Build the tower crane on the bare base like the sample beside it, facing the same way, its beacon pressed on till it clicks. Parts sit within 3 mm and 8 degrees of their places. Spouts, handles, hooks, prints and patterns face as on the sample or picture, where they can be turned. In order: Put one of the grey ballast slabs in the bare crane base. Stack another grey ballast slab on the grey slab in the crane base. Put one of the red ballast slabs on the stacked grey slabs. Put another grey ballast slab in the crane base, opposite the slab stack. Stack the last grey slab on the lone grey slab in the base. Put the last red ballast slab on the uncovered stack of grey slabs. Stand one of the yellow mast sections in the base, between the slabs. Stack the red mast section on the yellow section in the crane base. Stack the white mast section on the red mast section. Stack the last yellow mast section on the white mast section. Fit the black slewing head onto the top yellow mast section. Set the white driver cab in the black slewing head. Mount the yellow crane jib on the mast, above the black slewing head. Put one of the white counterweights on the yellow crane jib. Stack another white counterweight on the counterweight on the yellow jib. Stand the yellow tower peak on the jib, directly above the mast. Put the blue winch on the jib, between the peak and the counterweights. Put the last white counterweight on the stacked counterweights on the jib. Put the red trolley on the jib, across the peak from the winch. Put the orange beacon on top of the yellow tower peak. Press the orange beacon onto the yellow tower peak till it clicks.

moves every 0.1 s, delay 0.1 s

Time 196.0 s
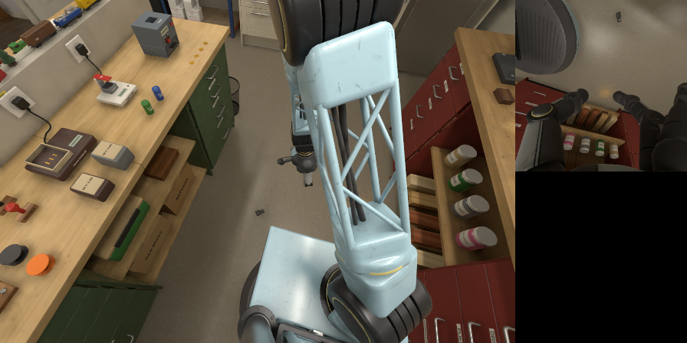C561 R546710360520598501487501599043t500465676i530625657m500532678r470625657e510537322

R476550511502490496500
R476550511502491496500
R475550511502491496500
R475551511503490496500
R476552511503489496500
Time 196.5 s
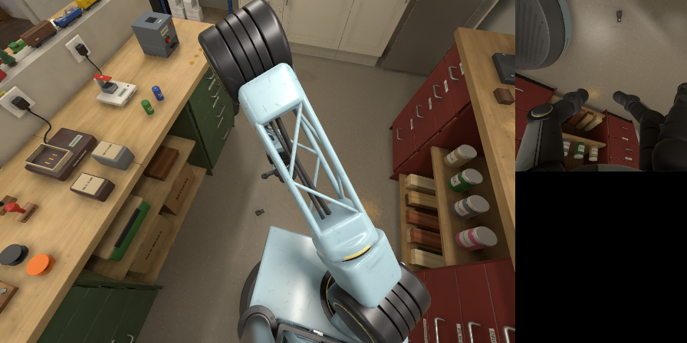C561 R533738366528596508470501595043t500465676i530625657m500532678r470625657e487565332

R476552511503490496500
R475552512503491496500
R475553512503491496500
R474554513502492497500
R474555513502495499500
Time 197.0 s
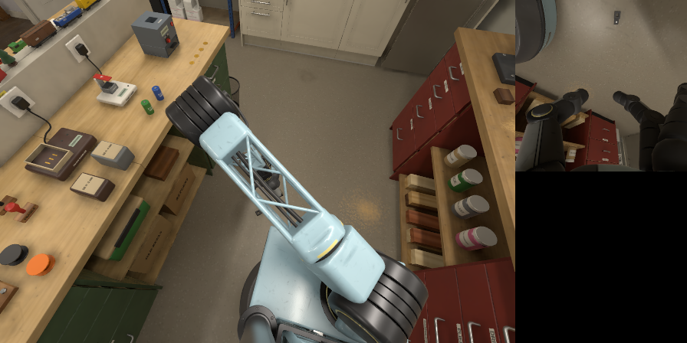C561 R522764372533593516455501589043t500465676i530625657m500532678r470625657e468592330

R474554514502497500500
R475554513501498500500
R475554513
R477551513
R480545511
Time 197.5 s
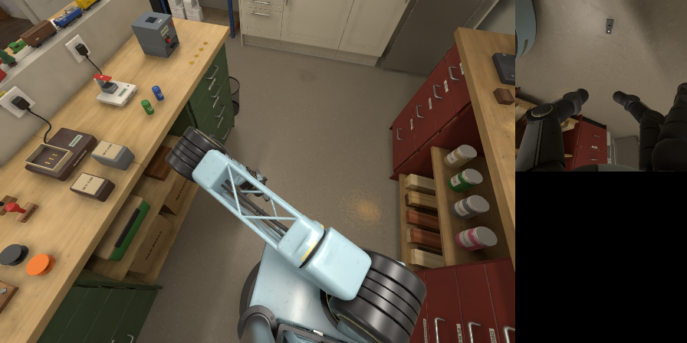C561 R508795379534592519450501587043t500465676i530625657m500532678r470625657e459624326

R485533508
R491520505
R496509503
R498503501
hold
